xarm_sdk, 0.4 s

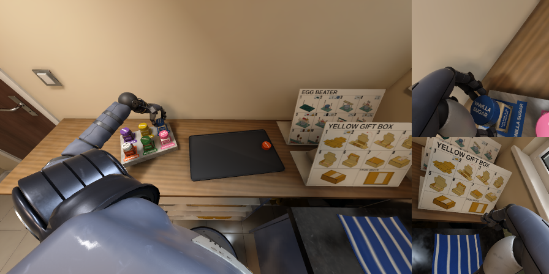R 378 -381 370, 0 0 -100, 100 0 0, 96, tips 15 -12 123, 21 106 124, 4 106 125, -13 107 122, -28 104 102. L 435 567 99, -1 0 -100, -99 -16 1, 51, tips 15 -14 124, 24 -80 125, 6 -80 125, -10 -40 62, -22 -39 58. Base. Head 34 50. Camera 113 42 634, 53 35 -77, 55 -83 0
right.set_servo_cartesian([378.3, -381.2, 370.0, 180.0, 0.0, 90.0])
right.set_gripper_position(850)
right.move_thumb(14.9, -12.0, 123.1)
right.move_index(21.1, 105.6, 124.2)
right.move_middle(4.0, 106.3, 125.3)
right.move_ring(-12.5, 106.7, 121.6)
right.move_little(-28.2, 104.4, 102.2)
left.set_servo_cartesian([435.4, 567.0, 99.4, 179.6, 0.0, -80.7])
left.set_gripper_position(454)
left.move_thumb(15.0, -13.5, 124.4)
left.move_index(24.1, -79.7, 125.5)
left.move_middle(5.9, -79.8, 125.1)
left.move_ring(-10.0, -40.2, 62.3)
left.move_little(-21.6, -39.3, 57.6)
base.move(0.0, 0.0, 0.0)
head.move(33.5, 50.4)

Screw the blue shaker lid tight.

right.set_servo_cartesian([378.7, -381.3, 369.6, 180.0, 0.0, 90.0])
left.set_servo_cartesian([437.4, 567.3, 99.0, 179.9, 0.1, -33.5])
left.set_gripper_position(453)
left.move_thumb(15.1, -13.7, 124.5)
left.move_middle(5.8, -79.3, 125.0)
left.move_ring(-10.0, -40.2, 64.9)
left.move_little(-21.6, -39.4, 59.2)
